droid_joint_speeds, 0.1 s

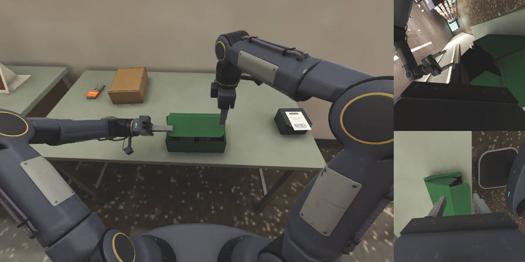R joints -26 28 -1 78 -17 82 -58, 479 -85 1033, 1 1 -100, -100 5 -1, 66. L joints 32 44 21 97 53 77 -76, 469 103 961, -2 -100 -1, 52 -1 -85, 2. Torso joints 439. Base. Head 0 50. Camera 50 1 1449, 64 0 -77, 0 -100 0

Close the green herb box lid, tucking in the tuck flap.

[-0.19, 0.25, 0.09, -0.18, 0.02, -0.01, 0.18, 0.40, -0.09, -0.08, -0.09, -0.01, 0.02, 0.12, 0.76, 1.00, 0.000, 0.000, 0.000, 0.00, 0.00, 0.00]
